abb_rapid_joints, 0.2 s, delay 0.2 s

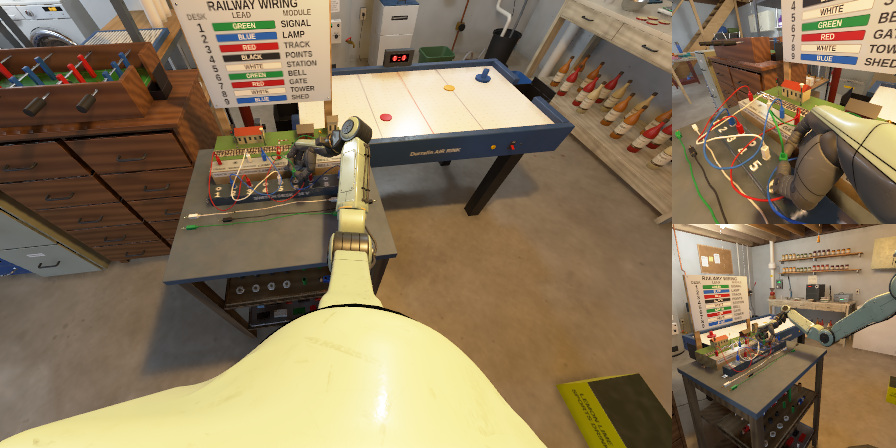R joints -7 44 69 50 -95 -14, 689 280 74, -43 42 -80, 69 72 2, 0, tips 21 42 129, 24 67 132, 8 54 76, -13 52 68. Torso joints 548. Base. Camera 101 15 668, 57 12 -81, 20 -98 0
MoveAbsJ [-7.5,43.9,68.8,49.6,-94.7,-13.7], vmax, fine, tool0;
g_MoveTo 0.0;
Set_thumb [21.4,41.8,129.3];
Set_index [24.4,67.2,131.7];
Set_middle [8.3,54.1,75.6];
Set_ring [-13.5,52.2,67.6];
Set_torso [548.1];
Set_base [0.0,0.0,0.0];

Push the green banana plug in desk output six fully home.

MoveAbsJ [-7.5,43.4,68.2,49.5,-94.0,-14.5], vmax, fine, tool0;
g_MoveTo 0.3;
Set_thumb [25.3,63.9,117.0];
Set_index [28.6,46.7,117.8];
Set_middle [8.4,53.7,75.8];
Set_ring [-13.5,52.3,67.6];
Set_base [-0.1,0.0,0.0];
